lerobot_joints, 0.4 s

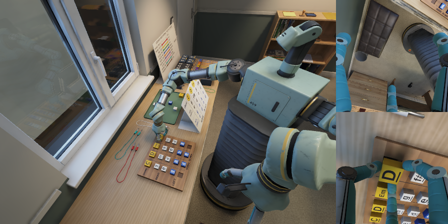R joints 59 57 -83 85 -129 81 77, 474 -409 857, 0 0 -100, -32 95 0, 41, tips 0 -27 146, 26 15 146, -25 14 146. L joints 126 25 -107 63 -108 130 -101, 560 209 1352, 0 0 -100, 0 -100 0, 142, tips 0 82 147, 71 -41 147, -71 -41 147. Torso joints 491. Base. Camera 776 196 1820, -37 -58 -73, -81 59 -6
{"right_j1.pos": 58.7, "right_j2.pos": 57.3, "right_j3.pos": -83.4, "right_j4.pos": 84.8, "right_j5.pos": -129.1, "right_j6.pos": 81.4, "right_j7.pos": 77.3, "right_grip.pos": 29, "right_thumb_x.pos": 0.0, "right_thumb_y.pos": -27.3, "right_thumb_z.pos": 146.4, "right_index_x.pos": 25.6, "right_index_y.pos": 15.0, "right_index_z.pos": 146.3, "right_middle_x.pos": -24.9, "right_middle_y.pos": 14.3, "right_middle_z.pos": 146.3, "left_j1.pos": 126.0, "left_j2.pos": 25.2, "left_j3.pos": -107.4, "left_j4.pos": 62.9, "left_j5.pos": -108.2, "left_j6.pos": 130.5, "left_j7.pos": -101.1, "left_grip.pos": 100, "left_thumb_x.pos": 0.0, "left_thumb_y.pos": 82.0, "left_thumb_z.pos": 146.6, "left_index_x.pos": 71.1, "left_index_y.pos": -41.1, "left_index_z.pos": 146.5, "left_middle_x.pos": -71.1, "left_middle_y.pos": -41.1, "left_middle_z.pos": 146.5, "t1.pos": 491.2, "forward.pos": 0.0, "left.pos": 0.0, "turn_left.pos": 0.0}

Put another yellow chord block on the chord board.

{"right_j1.pos": 57.5, "right_j2.pos": 57.1, "right_j3.pos": -83.0, "right_j4.pos": 83.8, "right_j5.pos": -128.5, "right_j6.pos": 79.6, "right_j7.pos": 76.6, "right_grip.pos": 19, "right_thumb_x.pos": 0.0, "right_thumb_y.pos": -22.4, "right_thumb_z.pos": 145.0, "right_index_x.pos": 18.6, "right_index_y.pos": 10.2, "right_index_z.pos": 143.5, "right_middle_x.pos": -18.2, "right_middle_y.pos": 11.1, "right_middle_z.pos": 144.3, "left_j1.pos": 126.0, "left_j2.pos": 25.2, "left_j3.pos": -107.4, "left_j4.pos": 62.9, "left_j5.pos": -108.2, "left_j6.pos": 130.5, "left_j7.pos": -101.0, "left_grip.pos": 100, "left_thumb_x.pos": 0.0, "left_thumb_y.pos": 82.0, "left_thumb_z.pos": 146.6, "left_index_x.pos": 71.1, "left_index_y.pos": -41.1, "left_index_z.pos": 146.5, "left_middle_x.pos": -71.1, "left_middle_y.pos": -41.1, "left_middle_z.pos": 146.5, "t1.pos": 491.2, "forward.pos": 0.0, "left.pos": 0.1, "turn_left.pos": 0.0}
